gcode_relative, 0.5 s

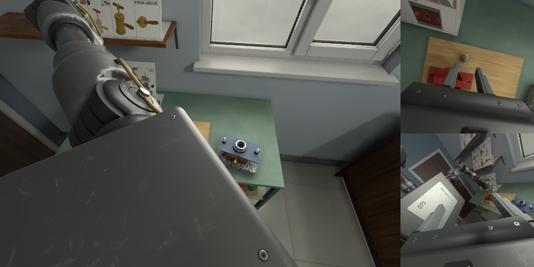R 361 -102 602, -37 93 -7, 88 32 -36, 110. L 201 698 162, 24 34 -91, 81 -59 -1, 38. Head 60 54. Camera 86 64 823, 30 51 -81, 86 -51 0

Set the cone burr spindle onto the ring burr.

T2 G91 G1 X-1.2 Y7.4 Z-8.5 A0.0 B-0.3 C0.4 S37.9
